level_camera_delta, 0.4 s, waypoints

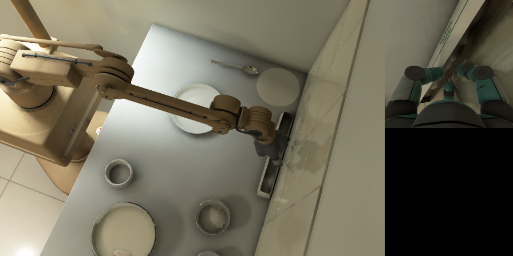R 285 1235 386, 41 90 -14, 85 -44 -31, 30, tips 0 -22 113, 24 14 118, -24 14 118. Camera 2203, 0 93 36, 100 -1 0

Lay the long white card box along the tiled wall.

R501501500500500500520t500479509i505502502m495502502
